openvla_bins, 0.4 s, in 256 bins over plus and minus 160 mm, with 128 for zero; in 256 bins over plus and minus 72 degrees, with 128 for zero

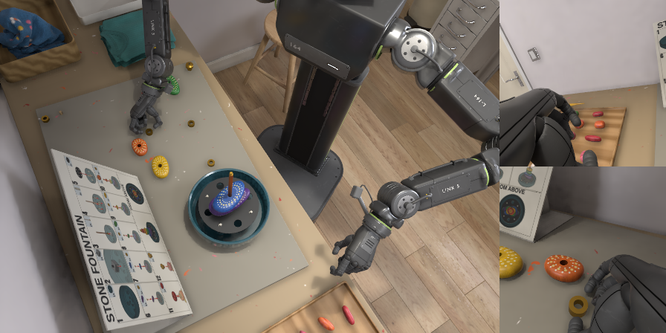R -313 -108 1230, 20 82 54, -88 39 -28, 21, tips 13 17 90, 14 62 91, 6 37 62, -8 34 56, -18 33 50. L 185 215 896, -56 51 65, 28 -63 73, 20, tips 14 -17 91, 14 -62 91, 5 -36 62, -8 -34 55, -18 -33 50. Base. Camera 1068, 7 -47 -88

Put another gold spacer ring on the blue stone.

128 129 129 129 128 129 36 128 130 128 128 123 128 128 128 128 128 128 128 128 128 128 128 128 128 128 128 128 65 128 128 128 128 128 128 128 128 128 128 128 128 128 128 128 128 128 128
